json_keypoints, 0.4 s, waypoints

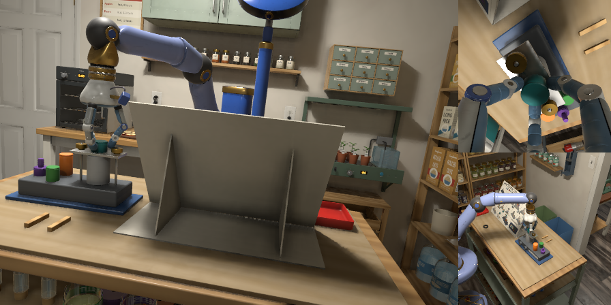R 610 29 161, 0 -1 -100, 79 -62 1, 35, tips 0 -25 147, 23 13 147, -22 13 147. Base. Camera 1144 658 313, -87 -45 -18, -47 88 11
{"arm": {"points": [610.1, 30.0, 280.8, 588.5, 46.3, 160.6, 632.1, 12.0, 160.9], "thumb": [0.0, -25.0, 147.1], "index": [22.8, 13.5, 146.9], "middle": [-22.2, 13.1, 146.8]}, "base": [0.0, 0.0, 0.000]}

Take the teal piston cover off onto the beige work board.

{"arm": {"points": [610.2, 30.0, 285.0, 595.6, 40.8, 164.9, 625.3, 17.4, 165.1], "thumb": [0.0, -14.3, 142.8], "index": [10.1, 6.1, 141.0], "middle": [-10.2, 6.1, 141.7]}}
